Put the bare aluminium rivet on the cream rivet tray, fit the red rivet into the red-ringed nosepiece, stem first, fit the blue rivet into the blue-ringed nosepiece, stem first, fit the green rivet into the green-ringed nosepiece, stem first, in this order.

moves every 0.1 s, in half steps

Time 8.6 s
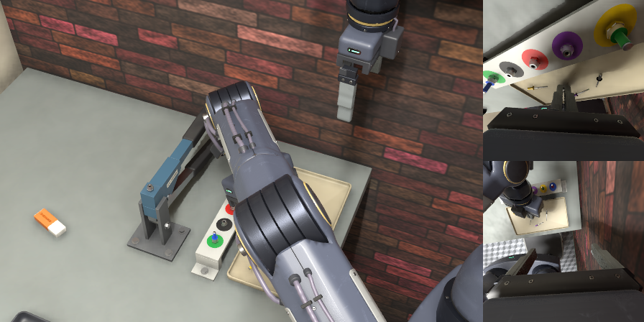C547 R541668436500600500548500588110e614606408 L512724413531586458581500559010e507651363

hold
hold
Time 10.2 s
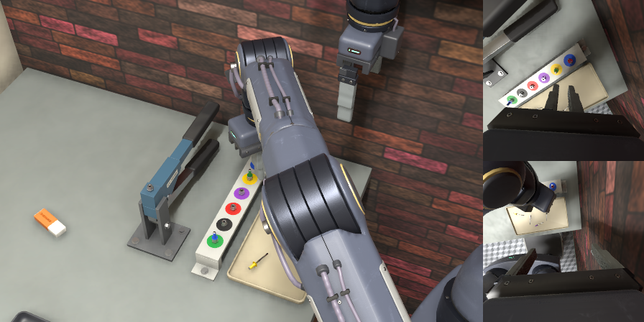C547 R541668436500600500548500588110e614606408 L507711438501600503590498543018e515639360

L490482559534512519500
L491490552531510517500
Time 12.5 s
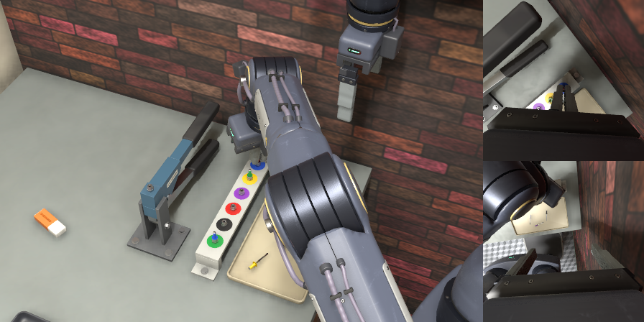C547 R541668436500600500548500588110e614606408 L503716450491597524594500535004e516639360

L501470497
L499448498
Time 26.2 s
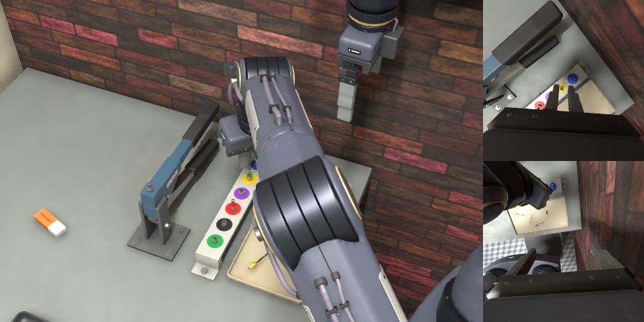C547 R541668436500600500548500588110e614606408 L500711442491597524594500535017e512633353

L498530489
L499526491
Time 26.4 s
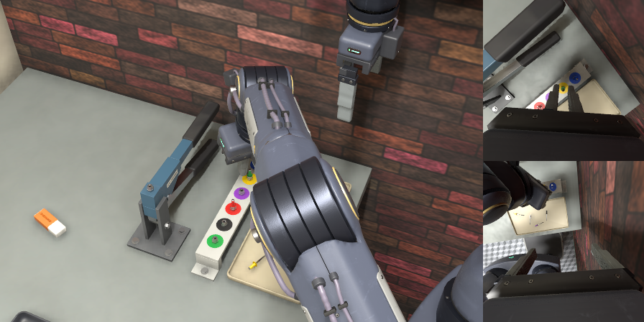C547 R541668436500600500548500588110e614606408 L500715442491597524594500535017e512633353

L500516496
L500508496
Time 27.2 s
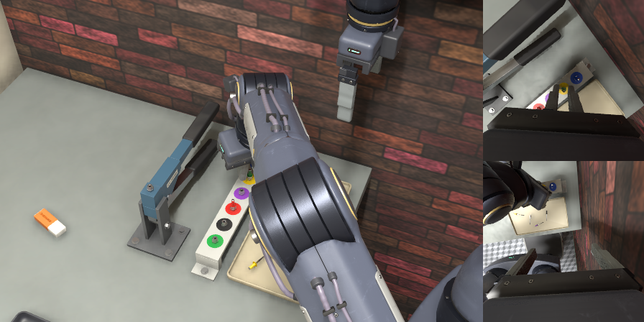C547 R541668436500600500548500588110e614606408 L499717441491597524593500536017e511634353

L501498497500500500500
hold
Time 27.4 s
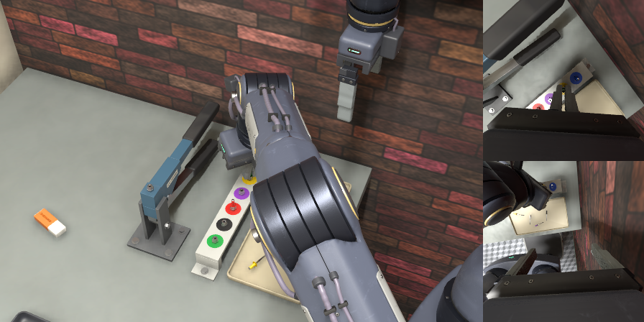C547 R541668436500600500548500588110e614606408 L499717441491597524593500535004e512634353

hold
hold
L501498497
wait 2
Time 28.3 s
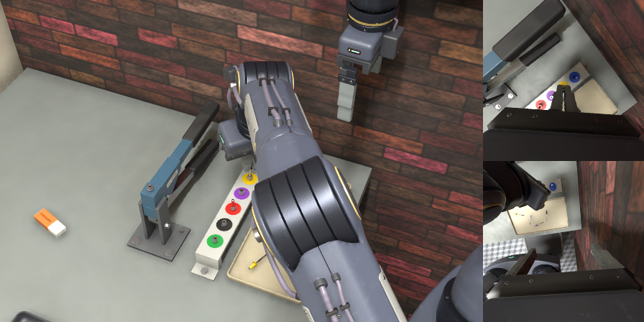C547 R541668436500600500548500588110e614606408 L499710441491597524593500536004e512632352

L493440481
L484462461
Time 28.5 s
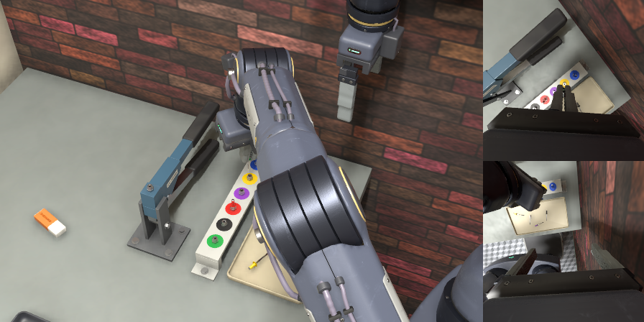C547 R541668436500600500548500588110e614606408 L498704439491597524593500535004e512630350

L472482433
L463492413
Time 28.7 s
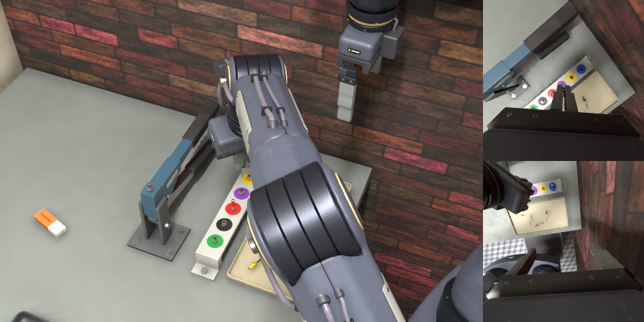C547 R541668436500600500548500588110e614606408 L495703432491597524593500535004e511626345

L459496401
L459500401
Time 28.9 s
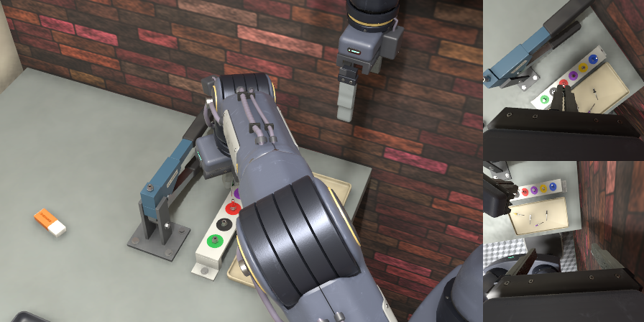C547 R541668436500600500548500588110e614606408 L491703422491596525594500535004e508621336

L463504413
L469510428
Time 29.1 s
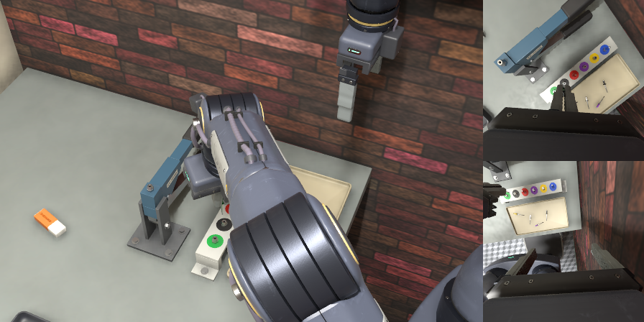C547 R541668436500600500548500588110e614606408 L487703414491597525593500535004e507618329

L481516451
L490522471
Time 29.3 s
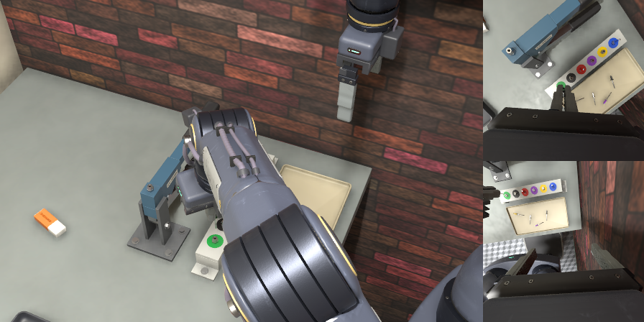C547 R541668436500600500548500588110e614606408 L485705409491597524594500535004e505617325

L496518486
L499512494
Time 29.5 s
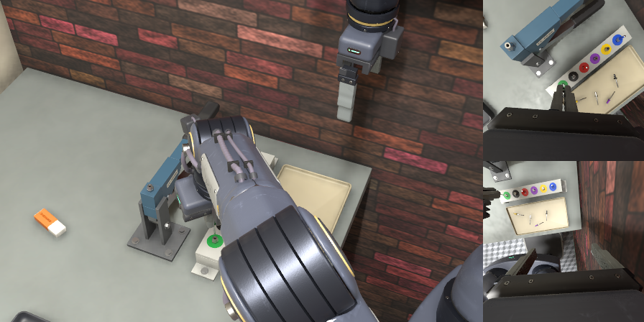C547 R541668436500600500548500588110e614606408 L485707409491597524594500535004e505617325

L501508497
hold
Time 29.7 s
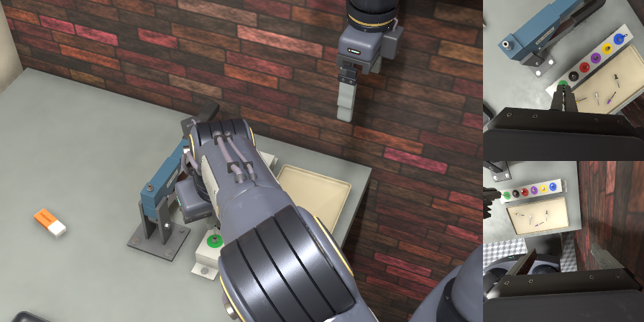C547 R541668436500600500548500588110e614606408 L485708408491597524594500535004e505618325

hold
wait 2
L501500497
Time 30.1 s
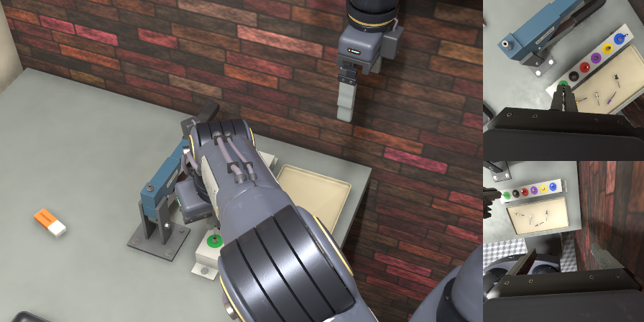C547 R541668436500600500548500588110e614606408 L485708408491597524593500536004e505618325

L501502497
L501504497
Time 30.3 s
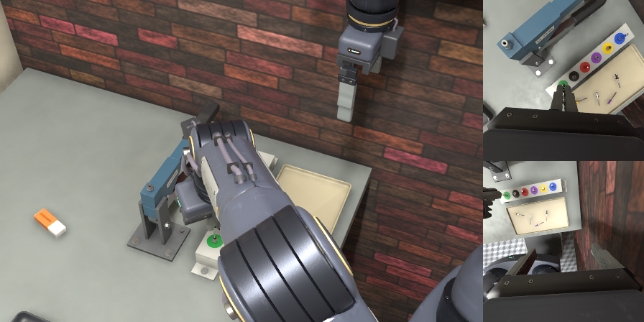C547 R541668436500600500548500588110e614606408 L485709408491597524593500535004e505618325

L502504499
L502506499
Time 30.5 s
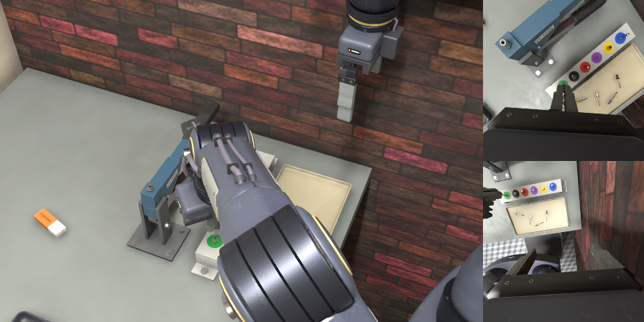C547 R541668436500600500548500588110e614606408 L485709408491597524593500536004e505618325

hold
hold
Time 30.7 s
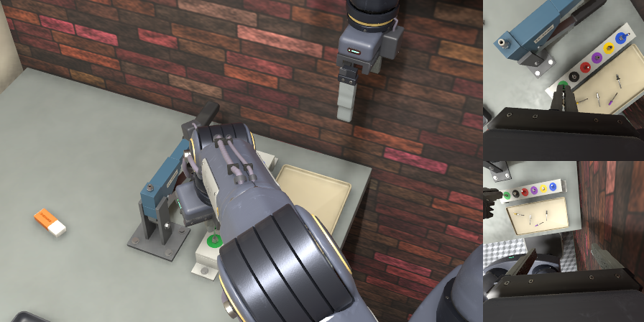C547 R541668436500600500548500588110e614606408 L485710409491597524593500536004e505618325

hold
L501512497
L501524497
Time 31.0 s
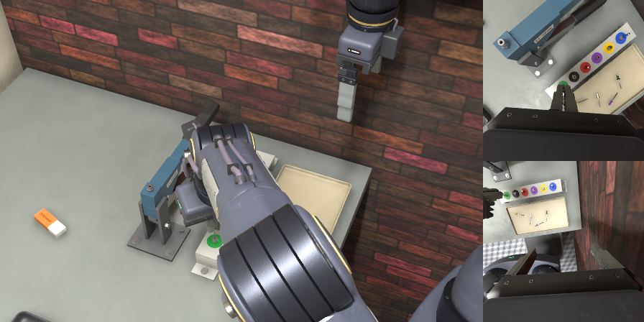C547 R541668436500600500548500588110e614606408 L485710409491597524593500535004e504618326

L501530497
L501526497
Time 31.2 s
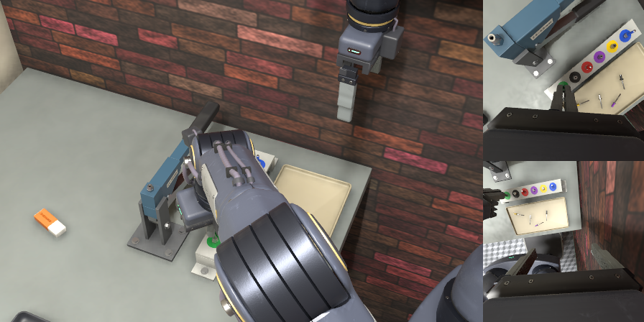C547 R541668436500600500548500588110e614606408 L485714409491597524593500536004e504619327

L502518496
L502510496500500500513
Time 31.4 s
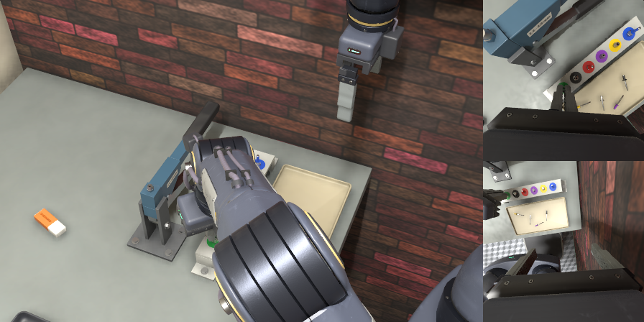C547 R541668436500600500548500588110e614606408 L485716409491597525593500536004e503620328

L502504496
hold
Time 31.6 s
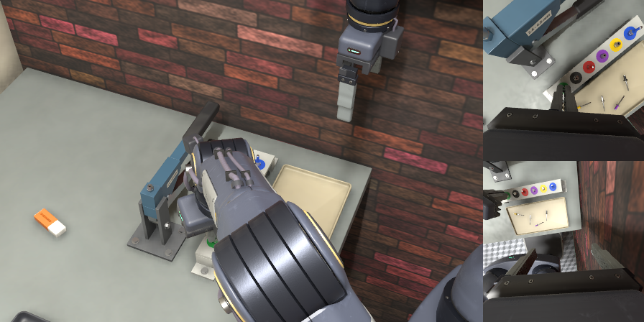C547 R541668436500600500548500588110e614606408 L485716408491597524593500536007e503620328

hold
hold
hold
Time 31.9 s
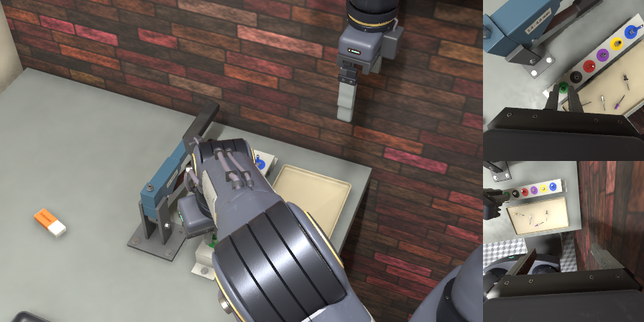C547 R541668436500600500548500588110e614606408 L485717408491597524593500536017e503620328

L500490500
L501478497
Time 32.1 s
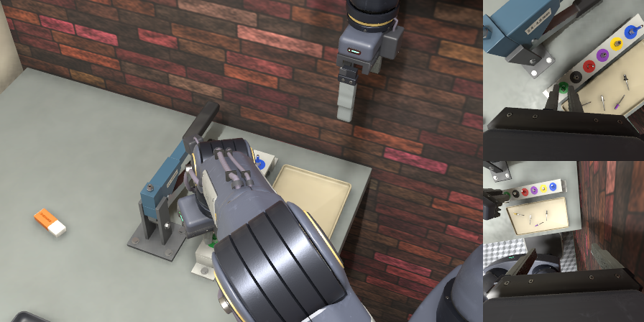C547 R541668436500600500548500588110e614606408 L485716408491597524593500536017e503620328

L502458496
L507440496
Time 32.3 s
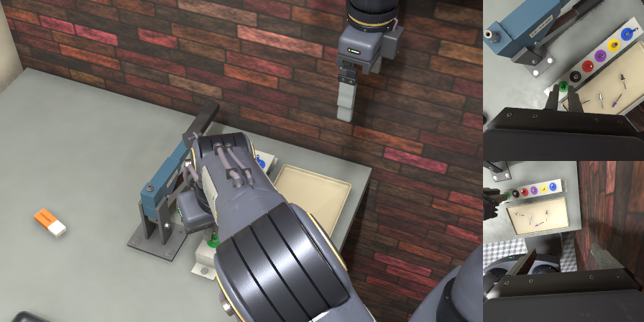C547 R541668436500600500548500588110e614606408 L485712408491597524593500536017e504619326

L517422493
L523412489
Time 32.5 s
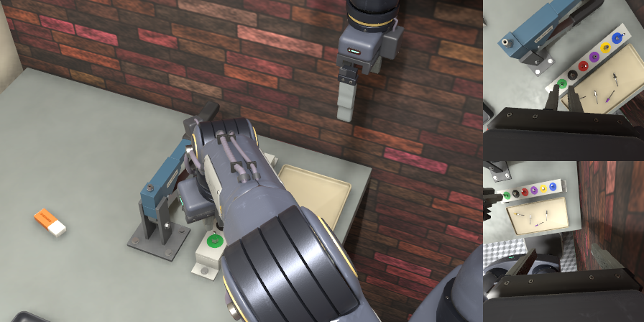C547 R541668436500600500548500588110e614606408 L486705408491597524594500535017e506616323

L527410487
L525416488
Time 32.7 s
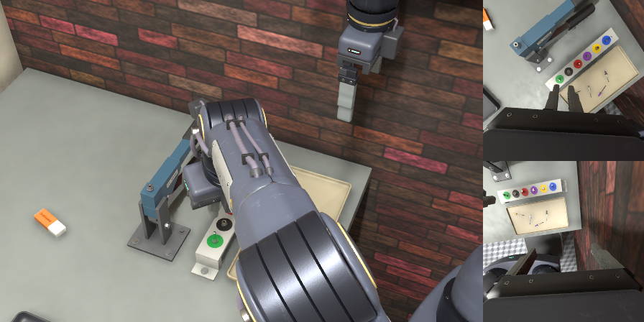C547 R541668436500600500548500588110e614606408 L489695407491597524593500536017e509613319

L519440489
L512460493
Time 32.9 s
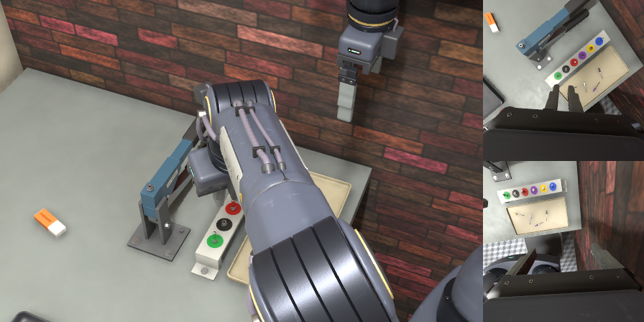C547 R541668436500600500548500588110e614606408 L491689406491597524593500536017e511611317

L507482496
hold
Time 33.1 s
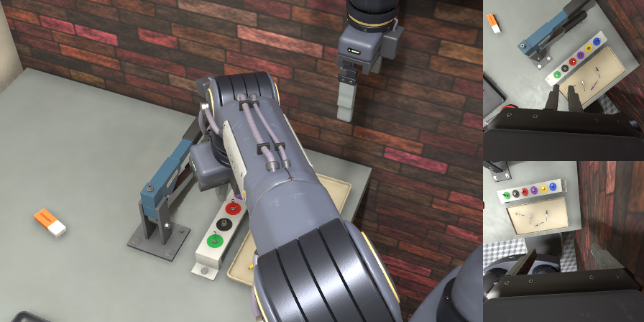C547 R541668436500600500548500588110e614606408 L492686405491597524593500536017e512611316

hold
hold
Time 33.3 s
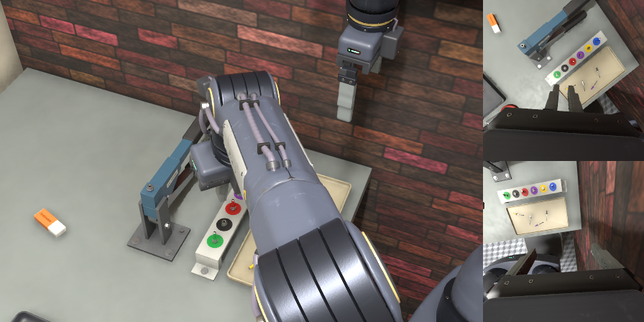C547 R541668436500600500548500588110e614606408 L492686405491597524593500536017e512611316

hold
hold
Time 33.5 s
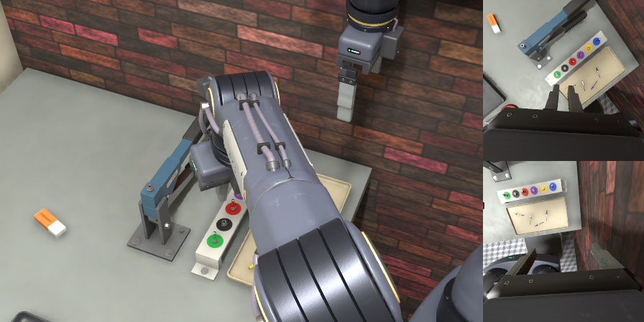C547 R541668436500600500548500588110e614606408 L492686405491597524593500536017e512611316

hold
hold
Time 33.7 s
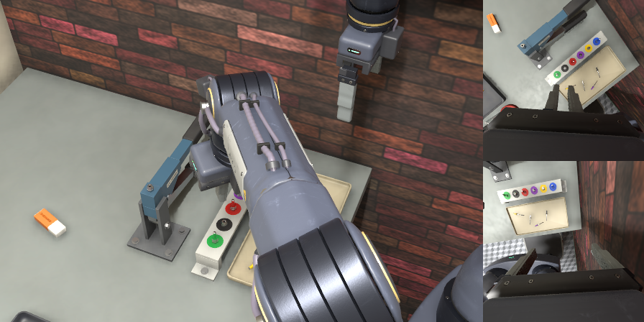C547 R541668436500600500548500588110e614606408 L492686405491597524593500536017e512611316

hold
hold
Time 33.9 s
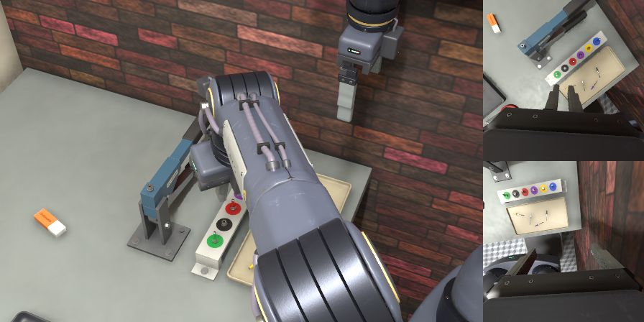C547 R541668436500600500548500588110e614606408 L492686405491597524593500536017e512611316

done
